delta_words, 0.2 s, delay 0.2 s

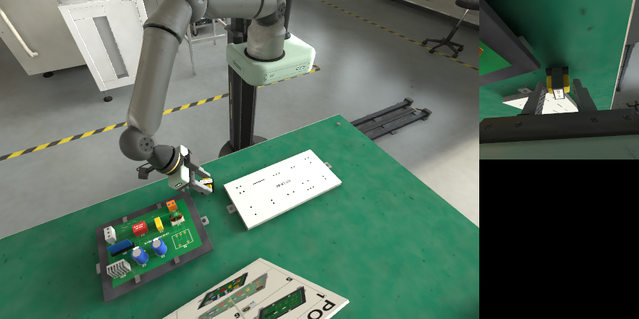R -87 548 377, 56 82 10, -18 0 98, 42. Camera 578, 1 76 65, 100 -2 0

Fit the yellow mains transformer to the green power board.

R down 5 tipaway 0 close 40
